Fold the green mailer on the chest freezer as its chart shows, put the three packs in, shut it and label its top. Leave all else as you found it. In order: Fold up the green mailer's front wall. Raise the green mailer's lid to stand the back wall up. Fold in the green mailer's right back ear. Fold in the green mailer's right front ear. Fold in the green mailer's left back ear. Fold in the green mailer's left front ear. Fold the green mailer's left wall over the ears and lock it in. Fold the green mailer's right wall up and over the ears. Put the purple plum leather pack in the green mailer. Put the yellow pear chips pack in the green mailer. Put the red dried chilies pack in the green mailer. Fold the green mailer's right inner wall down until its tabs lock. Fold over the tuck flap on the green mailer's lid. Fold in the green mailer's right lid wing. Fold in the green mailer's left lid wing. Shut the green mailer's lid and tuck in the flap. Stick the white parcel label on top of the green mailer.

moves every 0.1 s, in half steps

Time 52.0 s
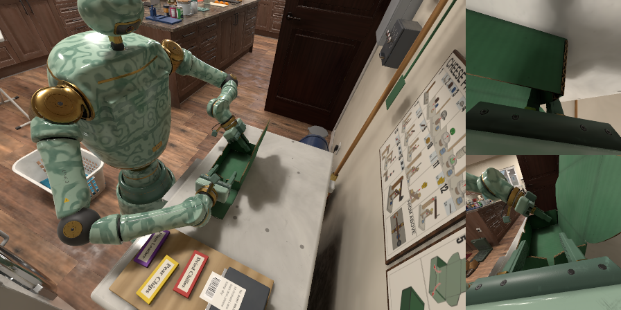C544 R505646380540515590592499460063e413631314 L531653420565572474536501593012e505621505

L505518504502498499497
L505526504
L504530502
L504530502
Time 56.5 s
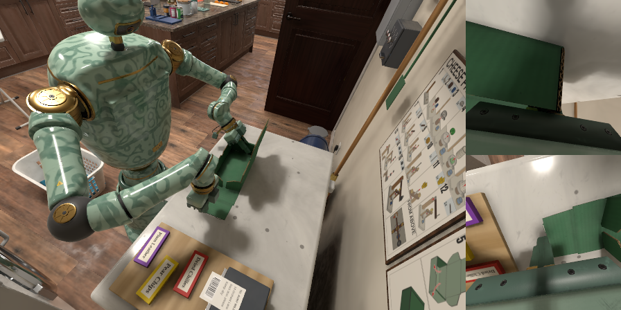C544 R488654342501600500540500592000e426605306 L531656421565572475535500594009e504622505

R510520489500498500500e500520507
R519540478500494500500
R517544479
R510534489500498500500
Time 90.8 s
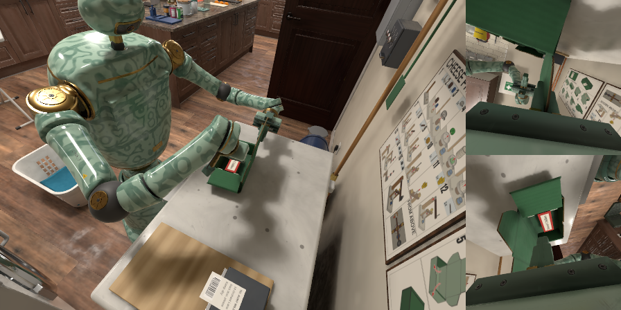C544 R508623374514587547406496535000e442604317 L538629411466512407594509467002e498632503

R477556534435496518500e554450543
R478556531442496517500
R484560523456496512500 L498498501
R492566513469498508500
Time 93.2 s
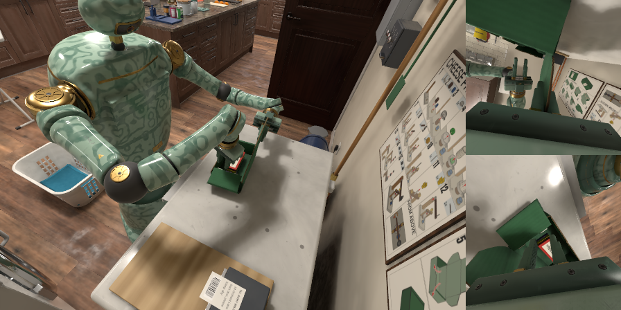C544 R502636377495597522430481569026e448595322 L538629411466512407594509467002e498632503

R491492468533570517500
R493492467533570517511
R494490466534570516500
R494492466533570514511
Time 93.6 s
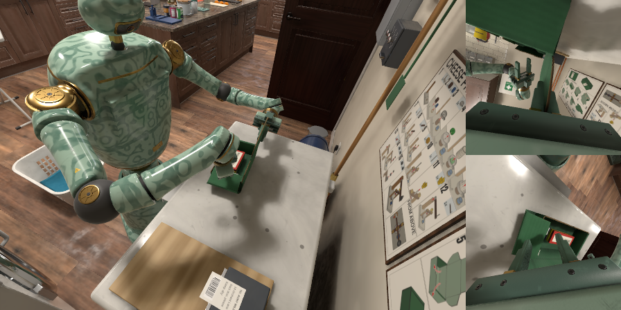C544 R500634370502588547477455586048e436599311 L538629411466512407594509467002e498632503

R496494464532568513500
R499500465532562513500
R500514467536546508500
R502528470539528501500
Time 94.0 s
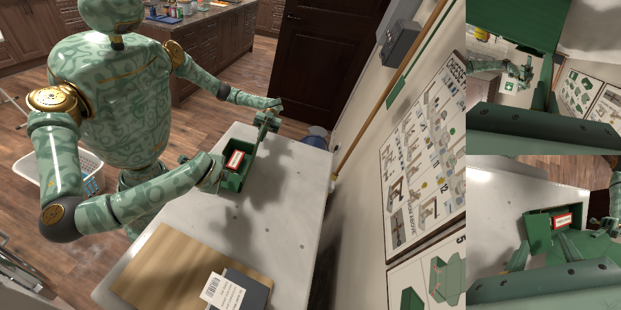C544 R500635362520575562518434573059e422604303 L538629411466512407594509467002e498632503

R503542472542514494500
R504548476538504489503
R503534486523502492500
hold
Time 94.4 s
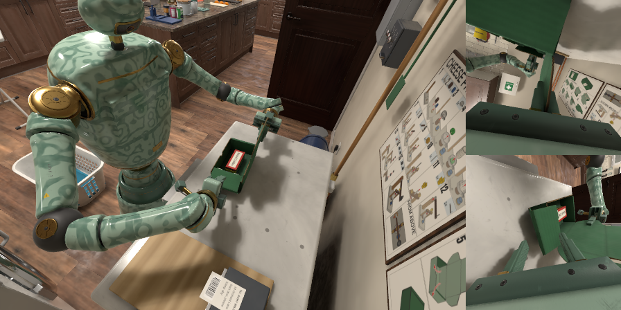C544 R501643358528556578519417553062e414615304 L538629411466512407594509467002e498632503

hold
R498498501
hold
hold
hold
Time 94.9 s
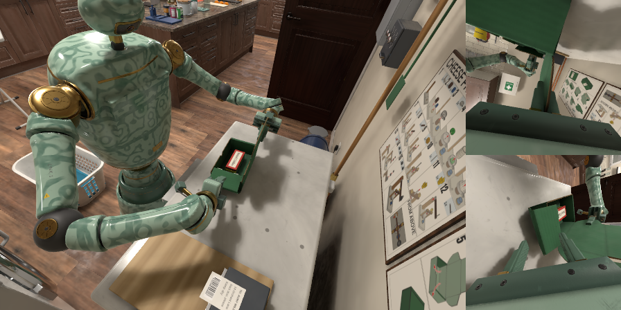C544 R501643358528556578519417553062e414615304 L538629411466512407594509467002e498632503

R507520533
R516538561500498500494
R515526560
R511502543500500500492
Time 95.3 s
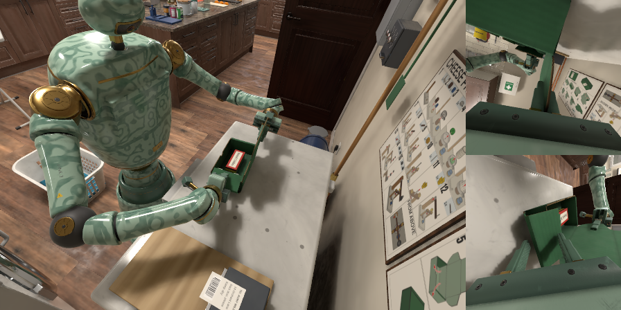C544 R504648368527556578519417553048e418619308 L538629411466512407594509467002e498632503

R508490531497502499500
R506490524496500501492
R506492520488500503500
R505492516480500506500
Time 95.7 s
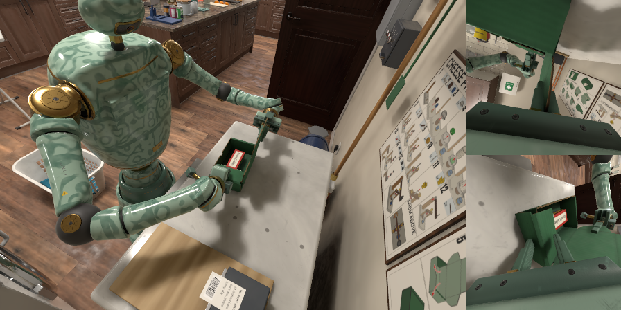C544 R505647372526562574520421558040e422618309 L538629411466512407594509467002e498632503

R503496512471500510500
R500500512461498513500
R501506509452498517500
R501512509447500521500
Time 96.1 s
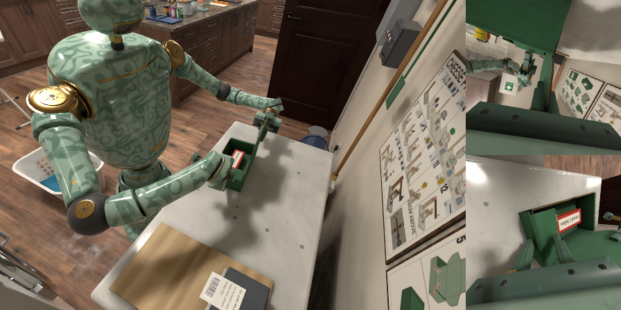C544 R506647374519581556526441576040e431608310 L538629411466512407594509467002e498632503

R500514507444500520500
R499516506445500519497
R499518503450500518500
R500518500454500511497
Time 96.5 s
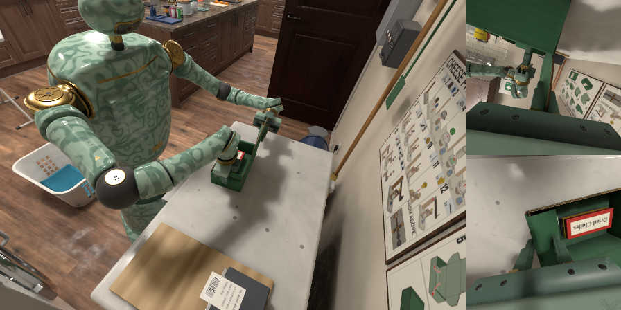C544 R506651375505599515533484593034e446596319 L538629411466513407594509467002e498631503

R510516493456502488500
R520514487458504461497
R525510486465504442500
R527506490473500436500e486528485
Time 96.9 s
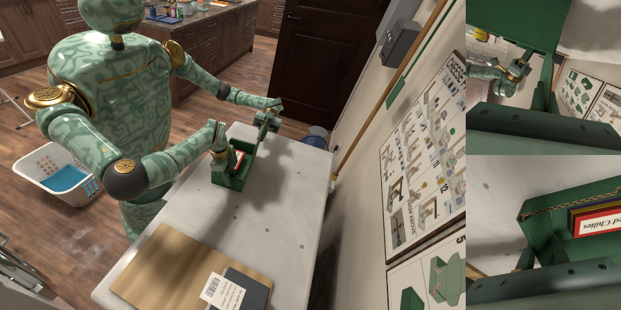C544 R511654372535593487534501594031e450592323 L538629411467513407594509467002e498632503

R528506489476500434500
R528504489480500437491
R514500488487500458500
R501500487495500484490
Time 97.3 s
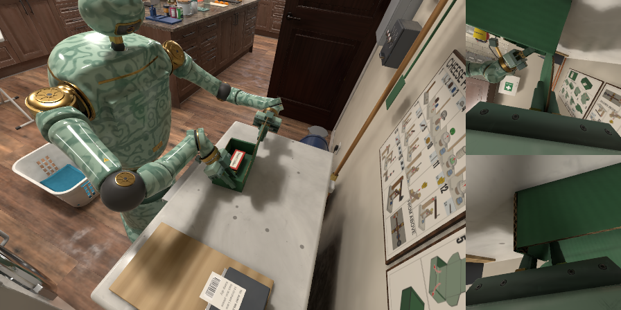C544 R515654370565572476534500594016e446600321 L538629411467513407594509468002e498632503

R498502489499500498490
R499502496500500500494
hold
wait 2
R500510500
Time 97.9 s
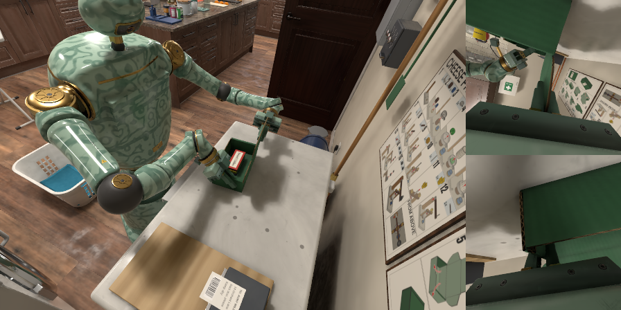C544 R515654369566572477533500594010e445601319 L538629411467513407594509468002e498632503

R500518500
R500524500
R500526500
R500524500
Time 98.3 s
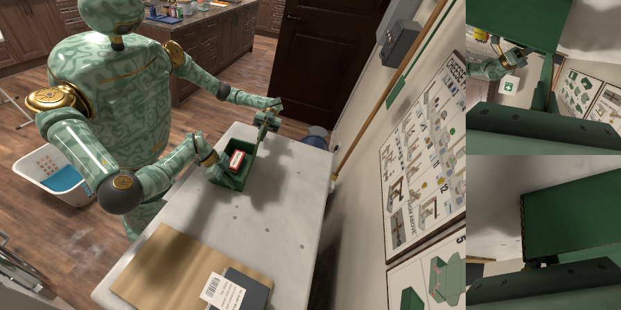C544 R515656369566571477533500594010e445602320 L538629411467513407594509468002e498632503

R500522500
R500520500
R500520500
hold
hold
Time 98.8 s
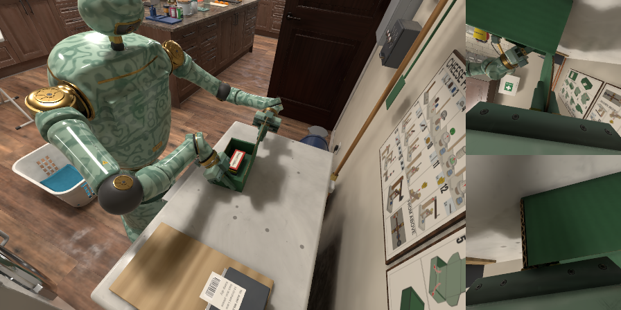C544 R514657369565572477533500594010e445602320 L538629411467513407594509468002e498632503

R501520497495500503520
R499522496489500505500
R500520493483500504500
R499518491482500502500
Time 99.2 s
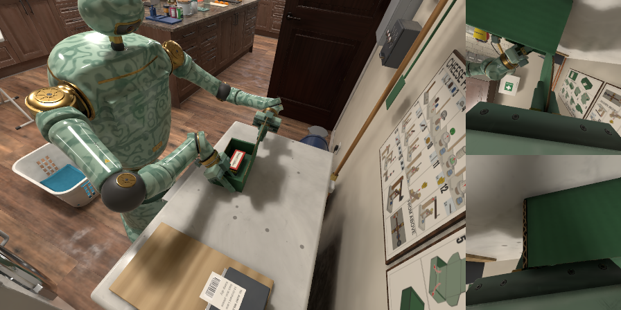C544 R514658369563573474533506594030e447602321 L538629411467513407594509468002e498632503

R499518491482502502500e515502519
R500518493484502501500
R501516494487502499500
hold
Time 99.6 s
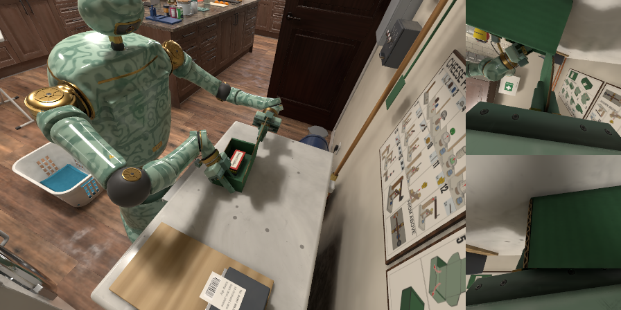C544 R514658368560573467532516593030e449600324 L538629411467513407594509468002e498632503

hold
R498468504512502507506
R492420510528502517510
R491392508530494516500
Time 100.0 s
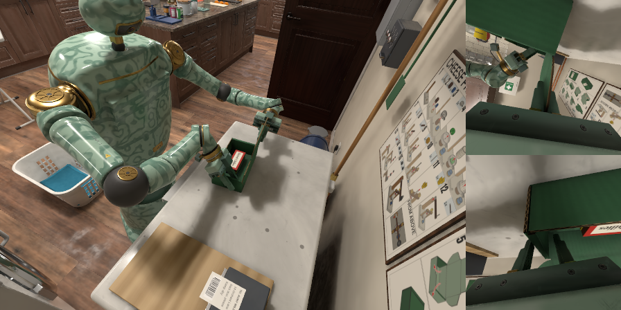C544 R513650368554580474532510594040e448596321 L538629411466512407594509467002e498632503

R488398510528480513496
R490420507523460502500
R493438500519440492496
R491450497516428485500
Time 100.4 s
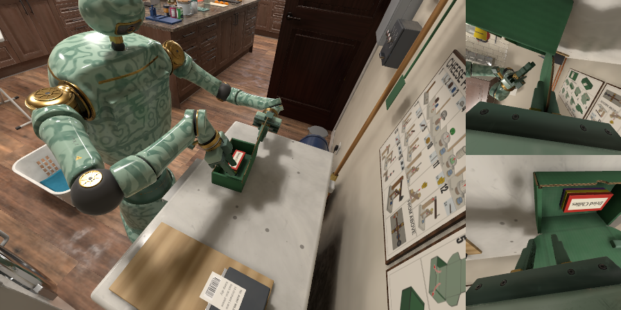C544 R511633370555584503504494600032e438590311 L538629411466512407594509467002e498632503

R488452496516424480496
R486454497516424480500
R486452497516424480496
R485452495516424480500
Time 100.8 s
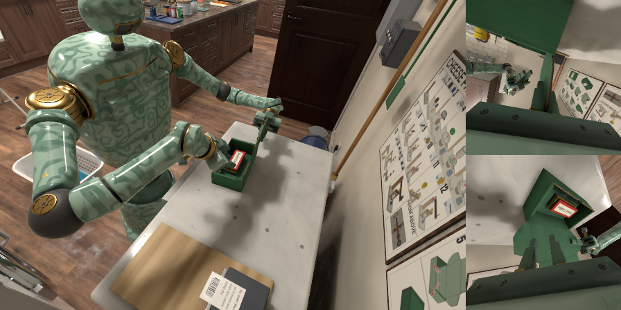C544 R508623369552574543449486585024e424595302 L538629411466512407594509467002e498632503

R481454493516424480497
R481454493516426480500
R490454492518430481479
R526452488523452480500
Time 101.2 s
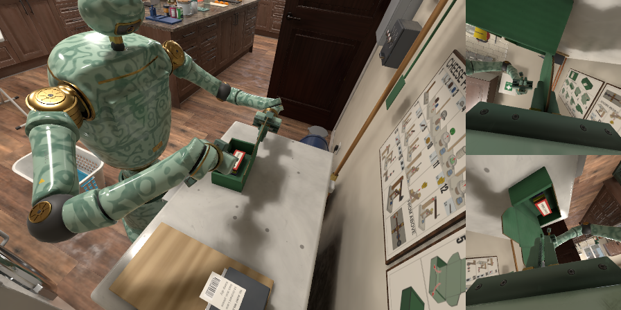C544 R505614368533563571415487550006e424599303 L538629411466512407594509467002e498632503

R558452486528476481500
R546470489521492489500
R517488496
hold
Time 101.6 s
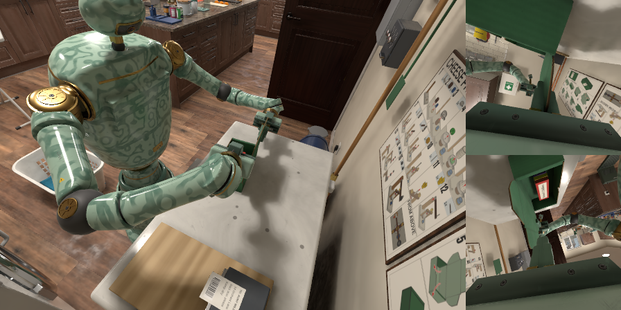C544 R514607365525547585406490533000e431601308 L538629411466512407594509467002e498632503

hold
R549504494
R594506494
R592506528e583492572
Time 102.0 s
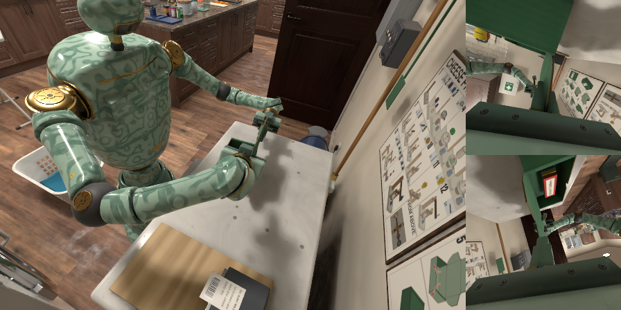C544 R523607364525547585406490533000e440599313 L538629411466513407594509467002e498632503

R569506565498502501500
R541504585
R520500585
R493496559
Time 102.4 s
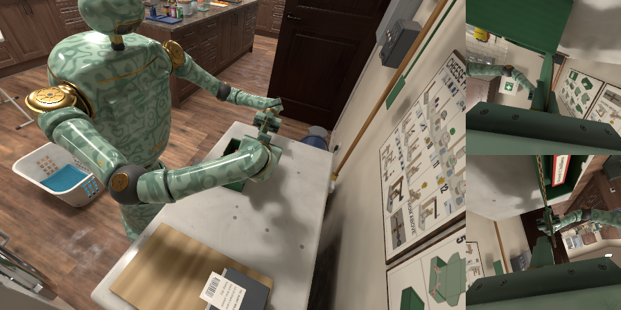C544 R534608380525547584406490533000e450599325 L538629411466512407594509467002e498632503

R469494532
R453498519
R445510519
R451528520
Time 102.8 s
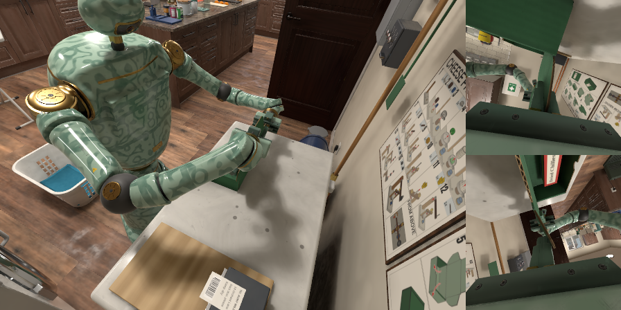C544 R526608385526547584407491535000e445603320 L537629411463513408593507464003e498632502

R457546518
R472556511
R486556504
R502556499
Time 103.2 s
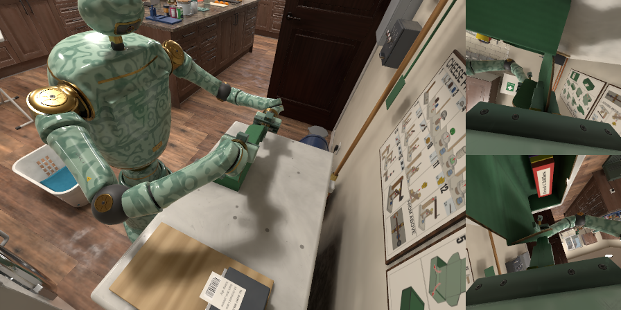C544 R520617387526547585406491534000e440610318 L538629411465513407594509466003e498632502

R508544490
R487500473
R463458447e467472457
R460462416e456472450
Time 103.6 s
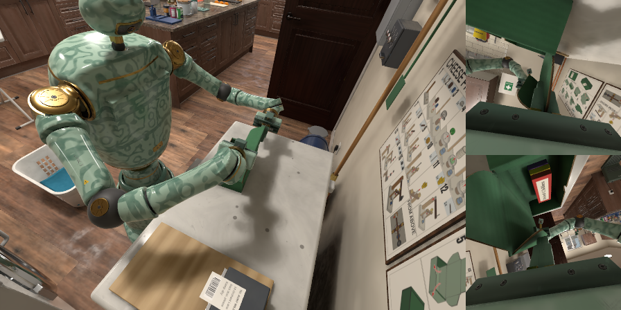C544 R517617382526547585406490534000e436610314 L538629411467513407594509468002e498632503

R469498398e453488461
R481526391
R498538394500500500529
R528548415
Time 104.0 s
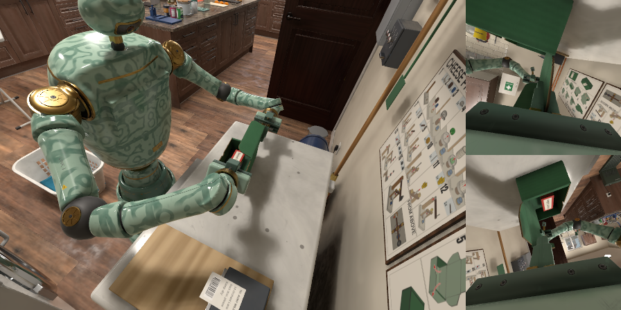C544 R513621360526547584406490534003e428609309 L538629411466513407594509467002e498632503

R558554438500500500540
R575554468498500501521
R572546494
R549526523e553502552
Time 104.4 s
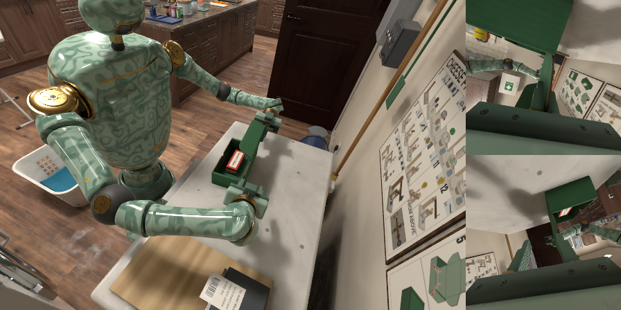C544 R527631352525547585406490533050e442608319 L538629411466512407594509467002e498632503

R521508543e519512526
R492500539
R468494528
R459494525
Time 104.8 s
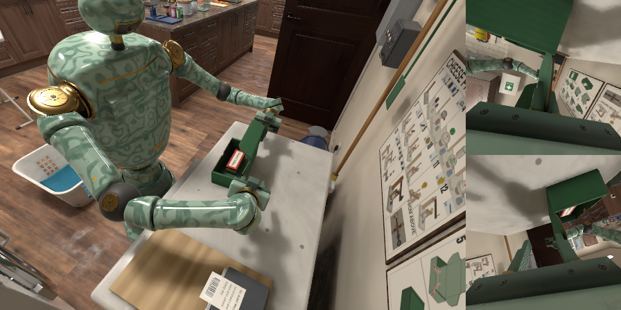C544 R526632359526548584406490534050e440612320 L538629411466512407594509467002e498632503

R463494531
R475494542
R488494548
R498496544
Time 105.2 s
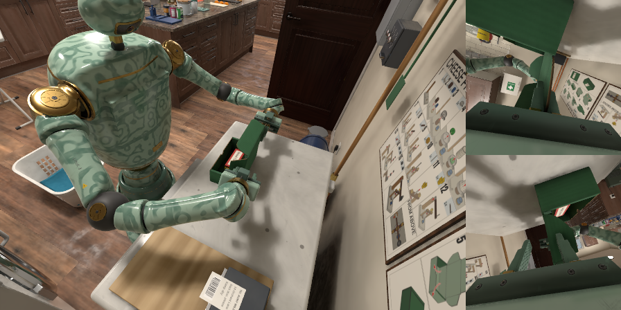C544 R521631366526548584407491534050e435615317 L538629411464512407593509465003e498631502

R506498542503500501490
R517492548
R524486551500500500460
R517488534499500498460
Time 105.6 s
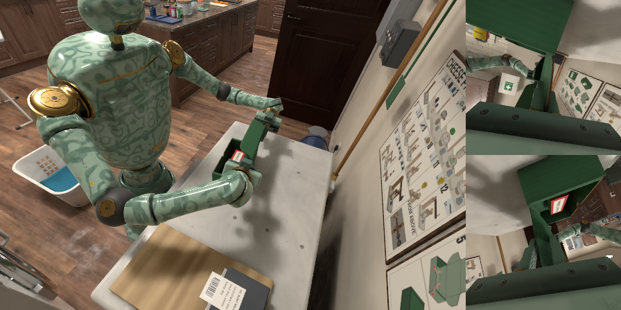C544 R523630375525547585406490534025e439616321 L538629411467512406594509468002e498632503

R505494516
hold
hold
R503496508
hold
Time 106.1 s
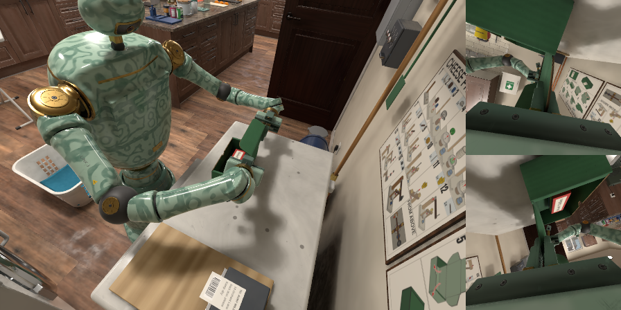C544 R525630377525548584406491533006e440615321 L539629412466511407594509467002e498632503

hold
L495502492502500499524
hold
L496500493
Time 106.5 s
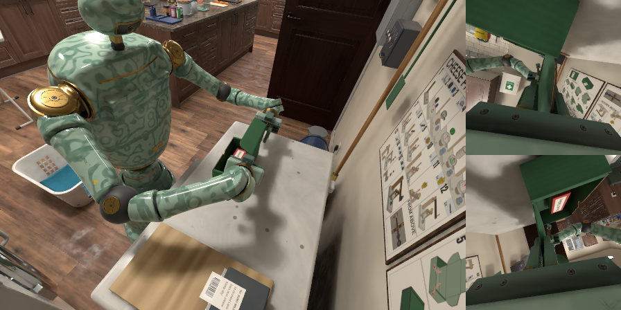C544 R525630378526547584406491534006e440616321 L538629411466512407594509467026e498632502

hold
L500498507
L515494541506500498500
L531488580513500498500
